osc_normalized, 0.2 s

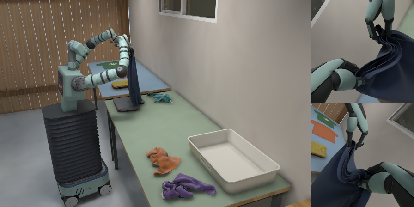R 535 -98 472, 13 14 -98, 79 58 19, 0, tips 15 52 100, 18 65 105, 3 62 105. L 540 36 484, 14 8 -99, -92 38 -10, 0, tips 13 -52 100, 18 -65 105, 4 -65 105. Base. Camera -311 -2133 939, 43 82 -38, 88 -48 -3

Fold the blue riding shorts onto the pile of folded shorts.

[0.094, -0.039, 0.067, 0.046, -0.033, -0.127, 1.00, 0.000, 0.000, 0.000, 0.000, 0.000, 0.000, 0.000, 0.000, 0.000, 0.094, -0.044, 0.090, 0.034, -0.042, 0.000, 1.00, 0.000, 0.000, 0.000, 0.000, 0.000, 0.000, 0.000, 0.000, 0.000, 0.000, 0.000, 0.000]
